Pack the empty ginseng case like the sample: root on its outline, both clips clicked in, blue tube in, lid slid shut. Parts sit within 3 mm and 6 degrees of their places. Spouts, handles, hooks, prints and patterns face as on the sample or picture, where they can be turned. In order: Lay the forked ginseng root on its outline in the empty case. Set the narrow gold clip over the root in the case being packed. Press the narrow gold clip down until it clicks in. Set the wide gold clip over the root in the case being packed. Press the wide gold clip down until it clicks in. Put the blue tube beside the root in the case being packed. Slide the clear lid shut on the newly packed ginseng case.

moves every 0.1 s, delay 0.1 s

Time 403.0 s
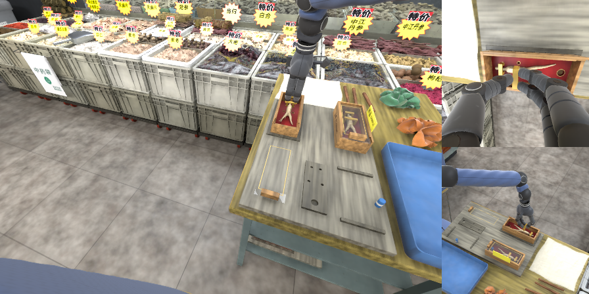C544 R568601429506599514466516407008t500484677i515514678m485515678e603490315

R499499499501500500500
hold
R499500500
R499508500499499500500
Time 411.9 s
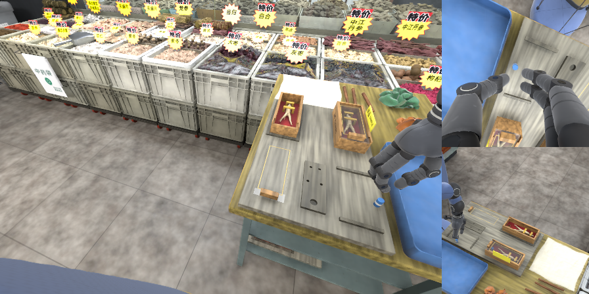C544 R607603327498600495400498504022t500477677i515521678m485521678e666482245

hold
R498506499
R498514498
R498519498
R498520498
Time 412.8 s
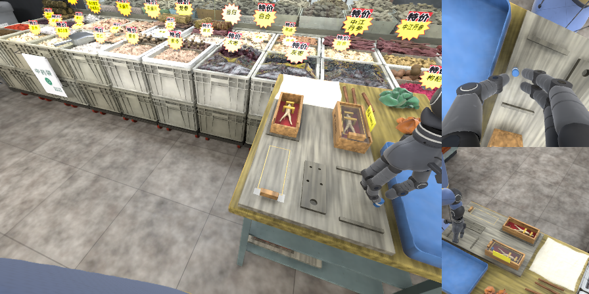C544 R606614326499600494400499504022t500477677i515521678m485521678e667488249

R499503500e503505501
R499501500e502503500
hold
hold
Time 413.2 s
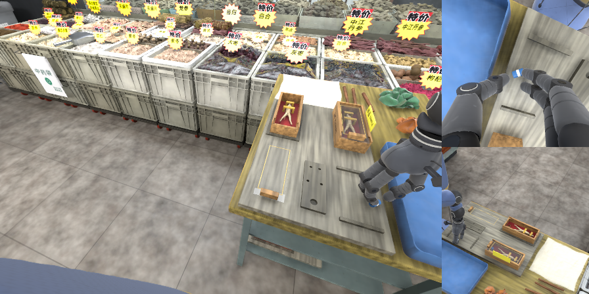C544 R606616326499600494400499504023t500477677i515522678m485521678e668489250

hold
R499494500
R499488500
R499481499
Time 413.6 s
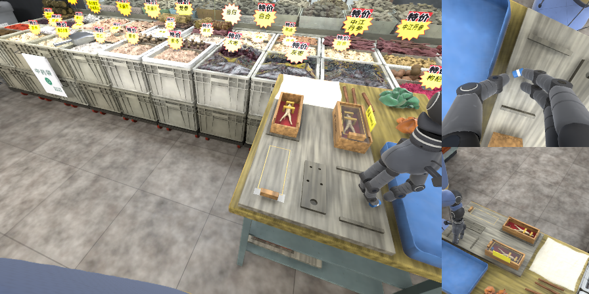C544 R606615326499600494400499504023t500477677i515522678m485521678e668488249

R498475499
R498473500e496487491
R499476500e495488492
R499485500
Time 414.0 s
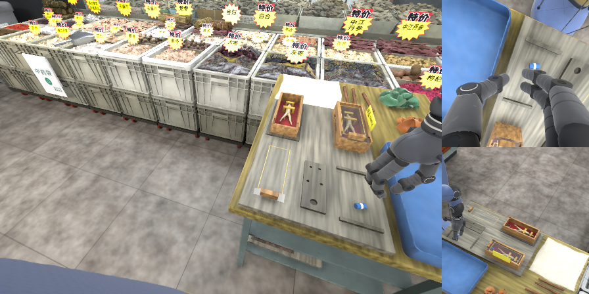C544 R606606326499600494400499504023t500477677i515522678m485521678e666484246

hold
hold
hold
R498498500500505503500t500501500i500499500m500499500
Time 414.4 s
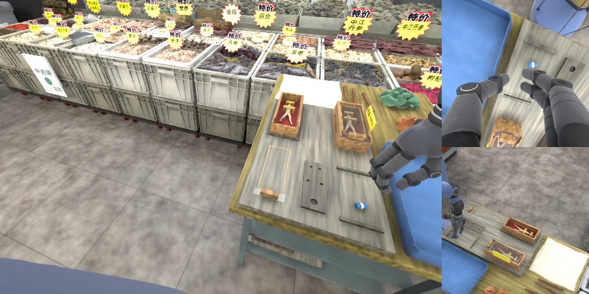C544 R606602326499600494400499504023t500477677i515522678m485521678e666481245

R497498499501510507500
R496499497500515511500
R495500496499518514500
R495500497499520515500e523529471
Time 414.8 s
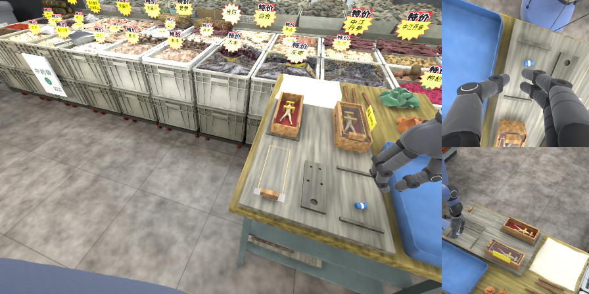C544 R605602326488599495402489518021t500478677i515521678m485521678e671487239

R495499497498521515500
R494499496496520516500
R495500496495520517500
R495500497494520517500
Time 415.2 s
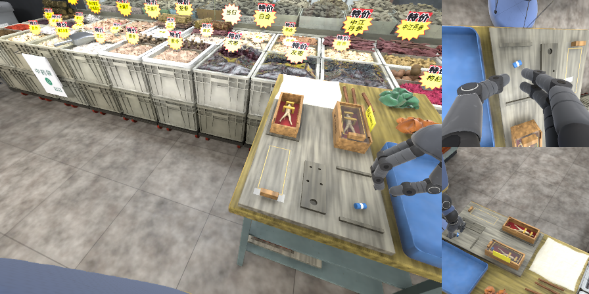C544 R603603324465594498417470547021t500478677i515521678m485521678e680500227

R495500497493519517500
R494500497491518517500e513532475
R494500497490517517500
R494500497489516517500
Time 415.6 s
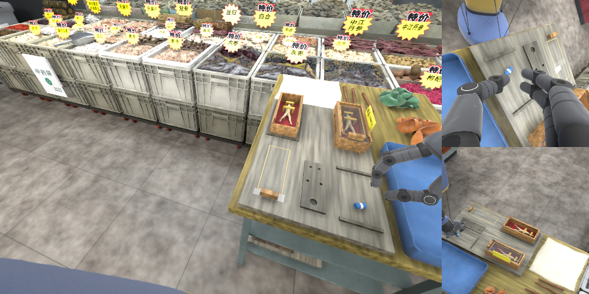C544 R600603323443582501445460573021t500478677i515521678m485521678e687514217

R495501496489516518500
R495501496488515518500
R495501497488512516500
R495505498491509512500e504522487
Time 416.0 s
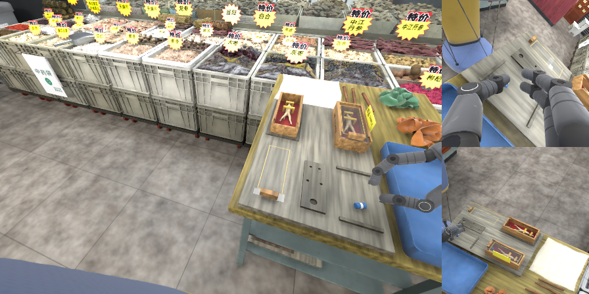C544 R598603322424565504474465590021t500478677i515521678m485521678e691529208

R496508499494506508500
R497506499497503505500
hold
hold
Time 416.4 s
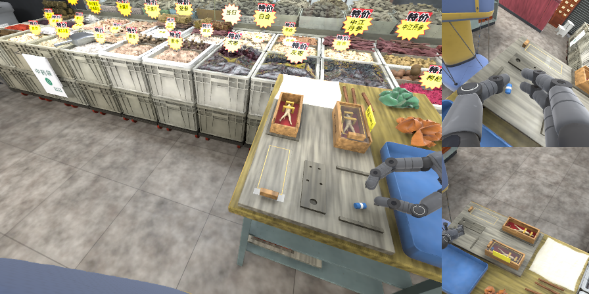C544 R596606321417555505488473595021t500478677i515521678m485521678e692536204

hold
R499508500
R498518500500499499500
R498523500
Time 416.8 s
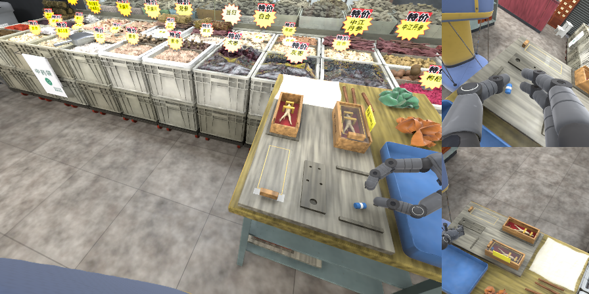C544 R597607321416555505488472595021t500478677i515521678m485521678e692537205

R498522500501499500500
R499518499
R499511499e500501502
R498505499500500499500e500498501
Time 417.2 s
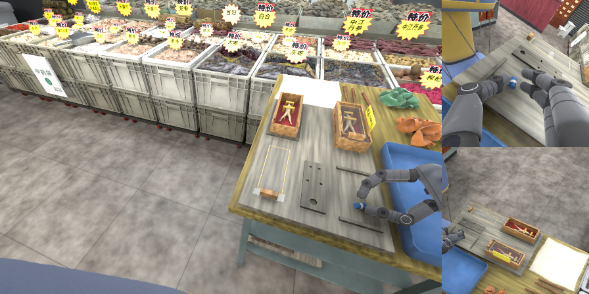C544 R596617321416555504486472595021t500478677i515521678m485521678e693541207

hold
hold
hold
hold
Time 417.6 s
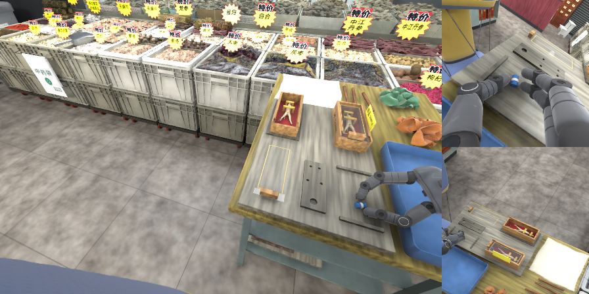C544 R596618321417555504486472595021t500478677i515521678m485521678e693540208

hold
R499498500
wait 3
R499500501t500505500i500495500m500495500
R499501501500501500500
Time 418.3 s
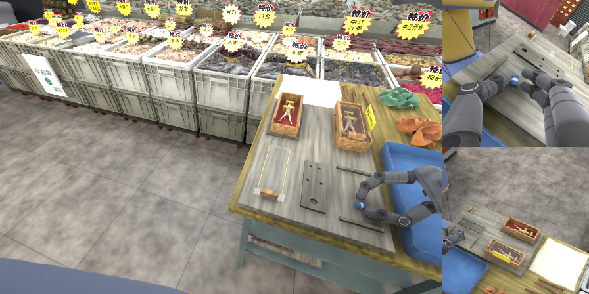C544 R596618321417555504486472595020t500478677i515521678m485520678e693540208

R499501500t500506500i500495500m500494500
Rt500501500i500499500m500499500
Rt500504499i500497499m500495499
Rt500507497i500494498m500493497
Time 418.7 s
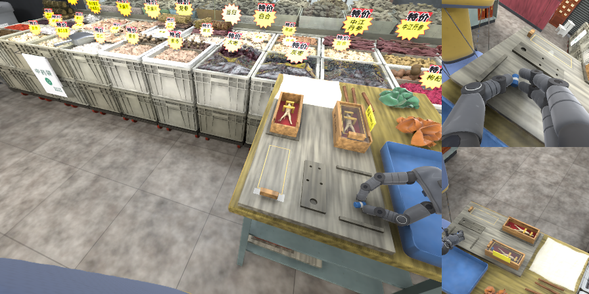C544 R596618322417555505487472595011t500483677i515516678m485517679e693540207

Rt500508497i500493498m500491497
hold
Rm500491497
R499499499m500490497
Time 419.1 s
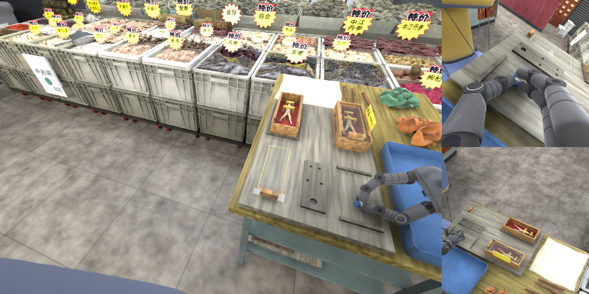C544 R596618322417555505487471595003t500488675i515509676m485517679e693540207

R499497499
R499493499
R498489499t500502500i500501501m500493498
R498485500t500501500i500502501m500495498
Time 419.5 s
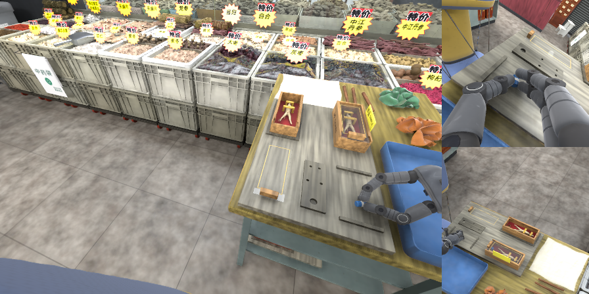C544 R596617321417555505487472595002t500487675i515509676m485515679e693540207

R499478500t500501500
R499473500i500502500m500496498
R498475500m500497499
R498481500e499493498
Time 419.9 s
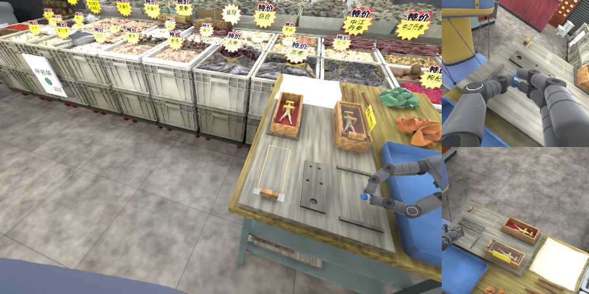C544 R596607321417555505487472595005t500486676i515511677m485515678e692538205

R499489500e499495499
Re500498499
hold
hold
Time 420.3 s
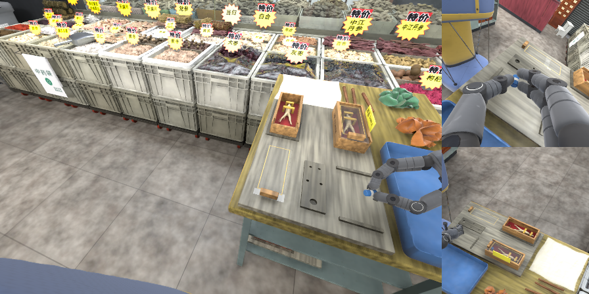C544 R597604321417555505487472595005t500486676i515512677m485515678e692536204

R498498501500500495500
R496499503501499489500
R494499506501499482500t500503499i500499500m500496499
R493500507501498477500
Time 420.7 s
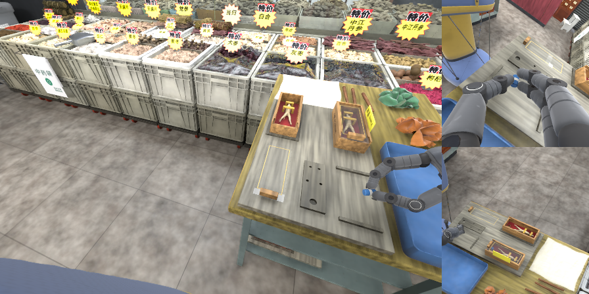C544 R596605323426567505482473595005t500486676i515512677m485515678e691529209

R493500507501498475500
R493501507501498474500t500504498i500499500m500495498e485457537
R493501507501497473500i500499500m500494498
R493501507500497473500
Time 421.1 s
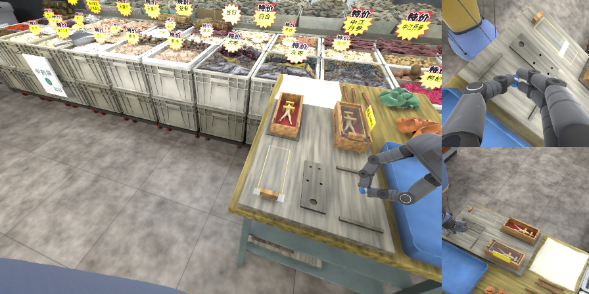C544 R594606326456590505469480593004t500487676i515511677m485515679e685511226

R493501507500497474500t500504499i500499500
R493501507500497474500e467457554
R492502506499497474500e463461558
R492502507499498475500t500503499e462471560
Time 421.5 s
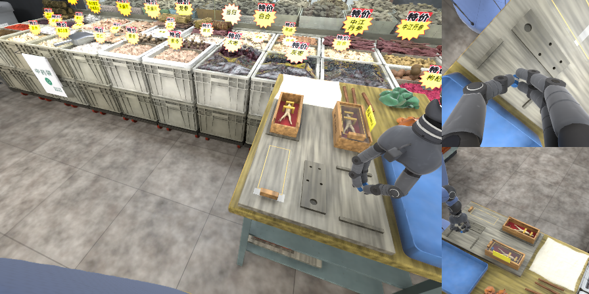C544 R593607329488599505461491591003t500487676i515510677m485515679e675497242

R493502507499497476500t500502499i500501500m500495498
R493502506499497477500
R493505506499498478500t500501500i500502501m500496499
R493509506498498479500
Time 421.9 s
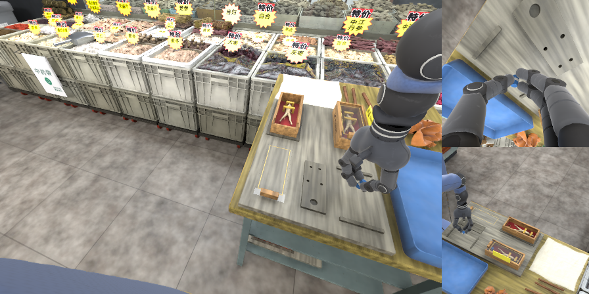C544 R592609331523597505456506590004t500486676i515510677m485515678e656484267

R494513504498498483500t500503499e450489549
R496515502499499490500t500502499e463488529
R498513500m500497499e477489513
R499510499t500501499e487492506
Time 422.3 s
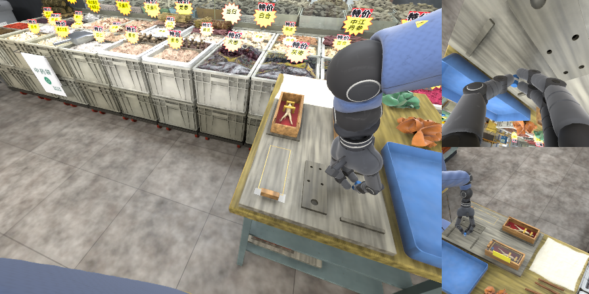C544 R591615333542591504457516589005t500486677i515511678m485515679e633476287

R499506499i500501500e493495503
Rm500498499e498499501
Rt500503499m500497499
Ri500499500m500496499
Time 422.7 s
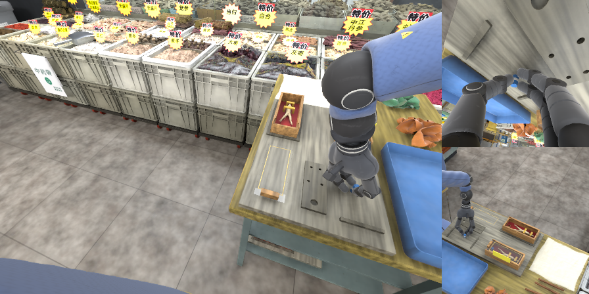C544 R591617333542591504457516589006t500486676i515512678m485515679e630475288

hold
Rt500502499m500498499
R499500500t500500499i500501500m500499500e496497500
Rt500498500i500502500m500501500e492492499
